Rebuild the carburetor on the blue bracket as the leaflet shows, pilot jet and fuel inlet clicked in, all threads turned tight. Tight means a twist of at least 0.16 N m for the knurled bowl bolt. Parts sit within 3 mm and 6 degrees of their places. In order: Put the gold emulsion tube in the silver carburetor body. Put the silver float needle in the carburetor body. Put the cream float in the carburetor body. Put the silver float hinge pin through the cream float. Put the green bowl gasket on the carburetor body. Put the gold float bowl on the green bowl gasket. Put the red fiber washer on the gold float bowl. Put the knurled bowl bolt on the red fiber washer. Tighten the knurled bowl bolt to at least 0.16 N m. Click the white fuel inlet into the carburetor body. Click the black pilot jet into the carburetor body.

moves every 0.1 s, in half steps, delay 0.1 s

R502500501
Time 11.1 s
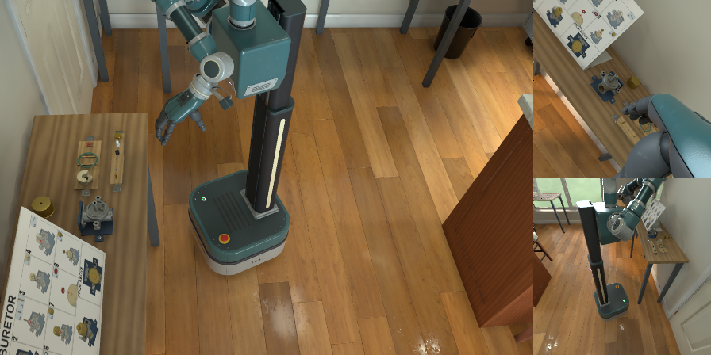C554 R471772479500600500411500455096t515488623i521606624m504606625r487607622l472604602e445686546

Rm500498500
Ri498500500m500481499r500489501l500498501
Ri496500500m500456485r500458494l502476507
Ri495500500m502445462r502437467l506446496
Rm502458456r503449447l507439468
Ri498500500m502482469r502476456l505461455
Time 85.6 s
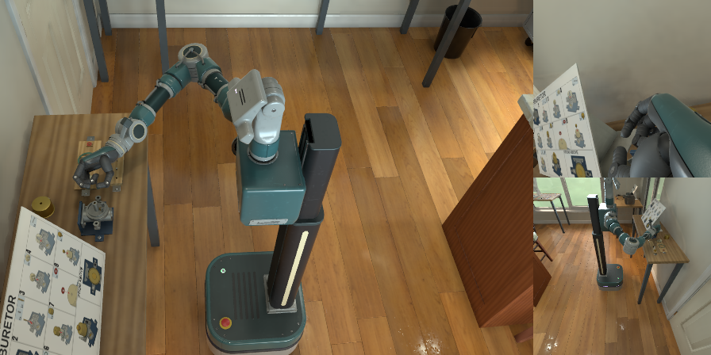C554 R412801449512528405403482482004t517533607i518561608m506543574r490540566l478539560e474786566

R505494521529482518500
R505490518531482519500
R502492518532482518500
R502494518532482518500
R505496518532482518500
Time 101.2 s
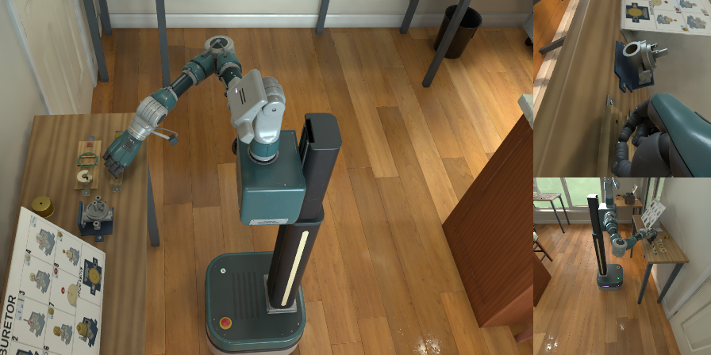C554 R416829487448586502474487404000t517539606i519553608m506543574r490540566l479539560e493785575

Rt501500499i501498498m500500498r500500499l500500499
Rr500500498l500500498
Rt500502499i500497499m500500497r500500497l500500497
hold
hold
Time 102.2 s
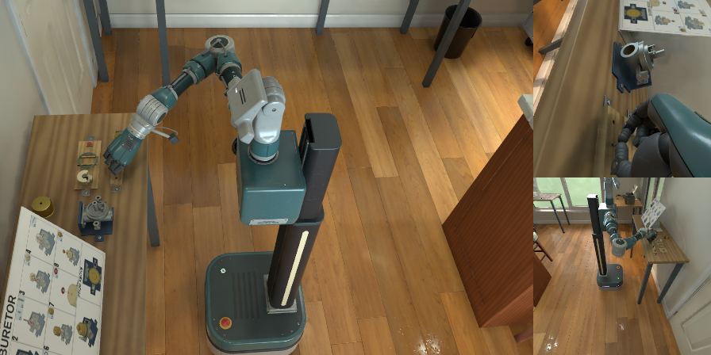C554 R417827488449586502474487404000t517538607i519552609m506543571r490540563l478539557e494784575

R501492498
hold
hold
hold
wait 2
R504494488500498497500
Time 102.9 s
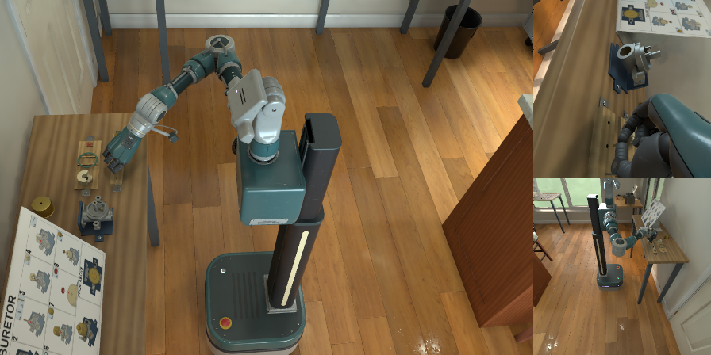C554 R416826487448586502474487404000t517538607i519552609m506543571r490540563l478539557e493784575

R506488475498496496500
R506478453497494490500e460504484
R507468434495492487500e443504477
R508458415494490484500
R511454405494488481500
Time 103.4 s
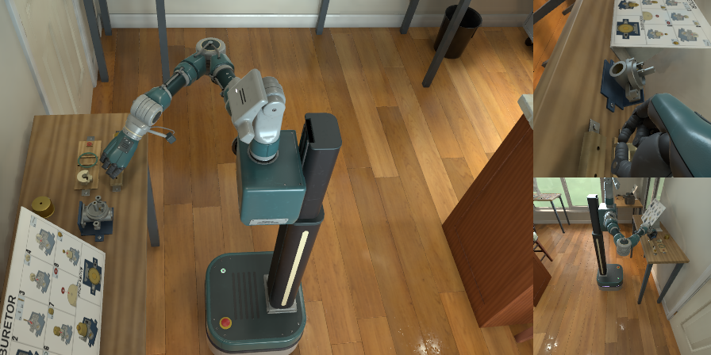C554 R418821477455589497478486403000t517538607i519552609m506543571r490540563l478539557e486785572

R512452400494486481500
R509452401494486481500
R500460407493486483500
R491470413493488483500
R482484431493490485500
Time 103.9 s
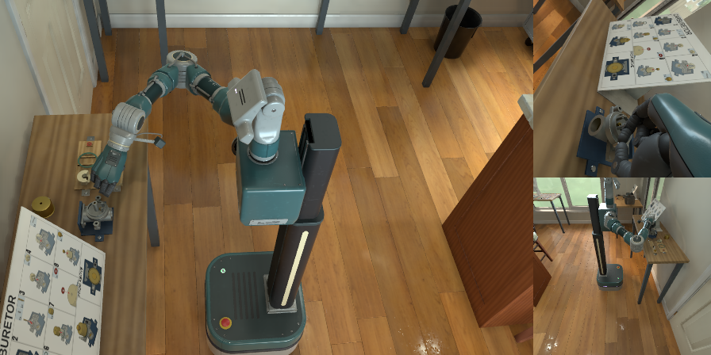C554 R419810453471595488487483402000t517538607i519552609m506543571r490540563l478539557e463787558

R479496451495494489500
R482504470496496495500
R489508480e489498488
R495510489498498499500e496500495
R499508494
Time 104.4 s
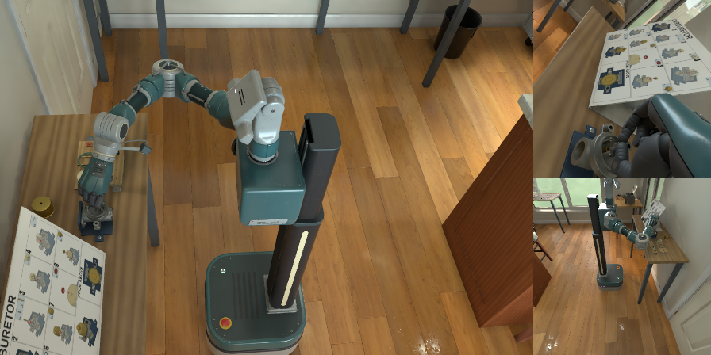C554 R415810443479596484490481402000t517538607i519552609m506543571r490540563l478539557e454788547

R501506498500500500500
R503504500
hold
hold
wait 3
R500500497506494499500
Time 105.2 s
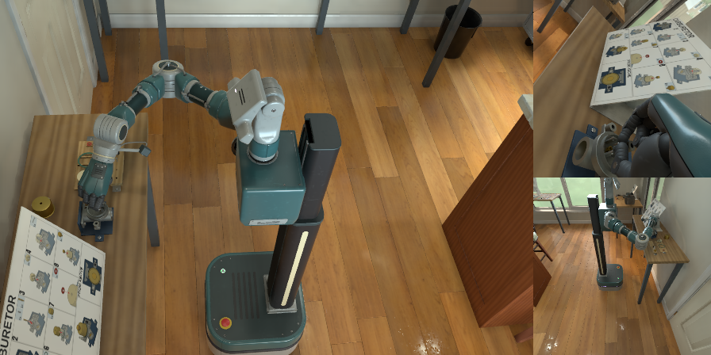C554 R415812443479596483490481402000t517538607i519552609m506543571r490540563l478539557e454789547

R501500496513490499500
R499500494514488500500
R501500496513488499500
R501502498510490500500
R501502498507494500500
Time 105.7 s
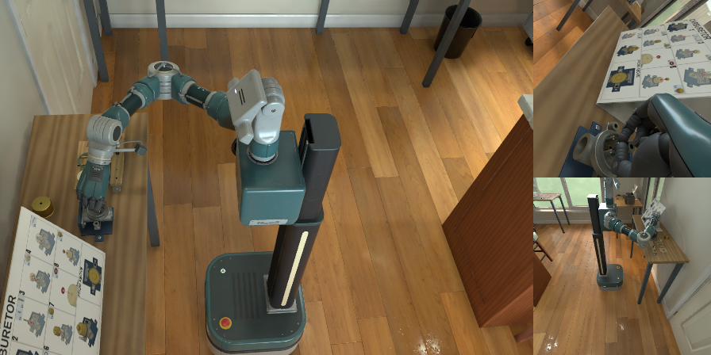C554 R414812442481598491499490400000t517538607i519552609m506543571r490540563l478539557e451787544

hold
R502502497
hold
hold
hold
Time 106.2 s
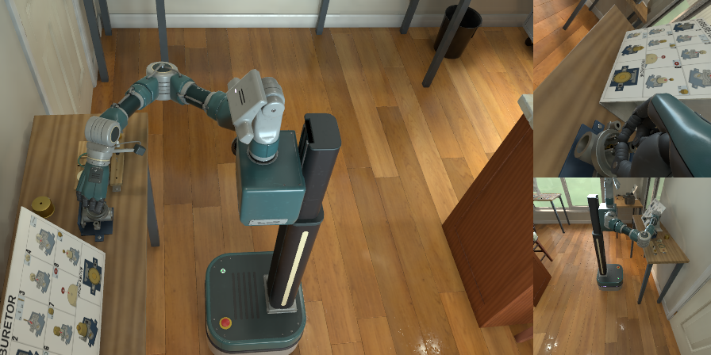C554 R414813442481598492500492400000t517538607i519552609m506543571r490540563l478539557e450786543

hold
hold
hold
R500500500
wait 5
Rt500501499i500499499
Rt501500500i500499500
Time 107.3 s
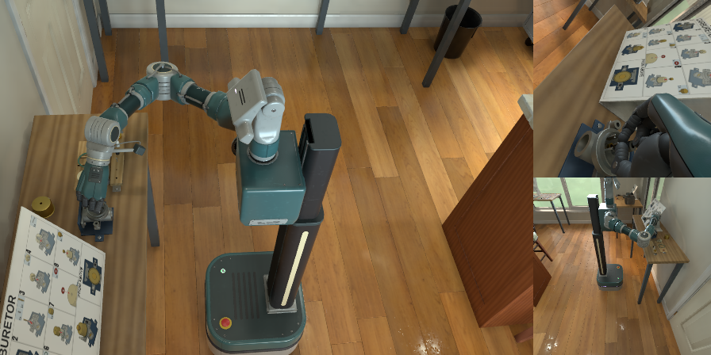C554 R414813443481598492500492400000t517538607i519552609m506543571r490540563l478539557e450786543

Rt500499500i500501500
Rt500498500i500502500
Rt500497500i500503500
Rt500496500i499504500
Rt500494502i499510500m500500501r500500501l500500501
